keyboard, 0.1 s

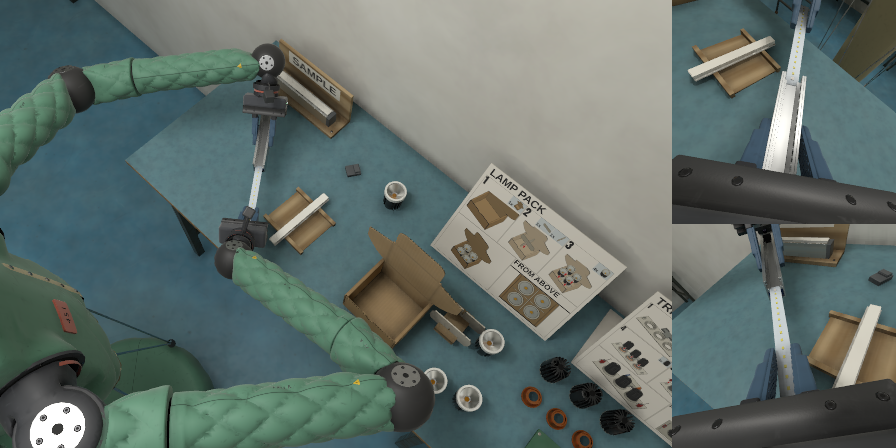R -149 1368 616, 8 56 82, 100 -1 -10, 17. L -127 1365 825, -7 69 -72, -99 1 10, 32. Base. Camera 1470, 5 92 39, 100 -5 0

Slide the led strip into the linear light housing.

R> d1 w12 x17 L> x32
